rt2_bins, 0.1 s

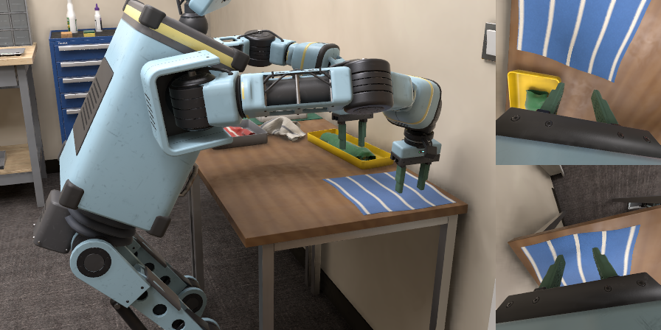R 622 -188 835, 0 11 -99, -100 0 0, 52. L 595 77 872, 0 -9 -100, -100 -7 1, 52. Base. Camera -175 -1351 1381, 28 90 -34, 95 -31 -1

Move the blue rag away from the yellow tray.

0 129 128 126 128 128 128 133 134 120 119 127 129 125 135 128 128 128
